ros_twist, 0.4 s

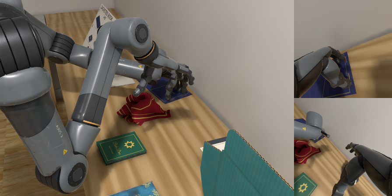R 450 -144 1015, 0 0 -100, 100 0 0, 96, tips 17 -36 107, 32 130 106, 6 131 108, -20 130 104. L 695 82 798, 2 1 -100, -98 -20 -2, 67, tips 16 -5 123, 27 -88 125, 6 -89 125, -16 -89 121. Base. Camera 18 -730 1448, 46 70 -54, 84 -54 1

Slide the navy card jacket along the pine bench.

right_twist: {linear: {x: 0.000, y: 0.000, z: 0.000}, angular: {x: 0.00, y: 0.00, z: 0.00}}
right_gripper: {position: 0.096}
right_thumb: {thumb_x: 0.000, thumb_y: 0.000, thumb_z: 0.000}
right_index: {index_x: 0.000, index_y: 0.000, index_z: 0.000}
right_middle: {middle_x: 0.000, middle_y: 0.000, middle_z: 0.000}
right_ring: {ring_x: 0.000, ring_y: 0.000, ring_z: 0.000}
left_twist: {linear: {x: -0.009, y: -0.054, z: 0.001}, angular: {x: 0.00, y: 0.00, z: 0.00}}
left_gripper: {position: 0.066}
left_thumb: {thumb_x: 0.002, thumb_y: -0.001, thumb_z: 0.000}
left_index: {index_x: 0.000, index_y: 0.000, index_z: 0.000}
left_middle: {middle_x: 0.000, middle_y: 0.000, middle_z: 0.000}
left_ring: {ring_x: 0.000, ring_y: 0.000, ring_z: 0.000}
cmd_vel: {linear: {x: 0.000, y: 0.000}, angular: {z: 0.000}}
